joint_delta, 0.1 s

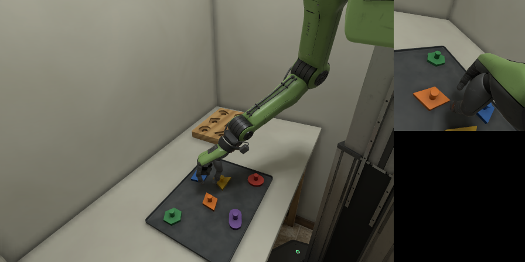R joints -24 17 90 -24 38, 339 -279 64, 15 13 -98, 92 -38 9, 14, tips 15 26 124, 15 67 125, 6 43 74, -10 40 66. Torso joints 932. Base. Camera 550 264 632, -28 -81 -52, -92 38 -9

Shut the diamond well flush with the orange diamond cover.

R527451499454441501t500500500i500500500m500500500r500500500 B500500500
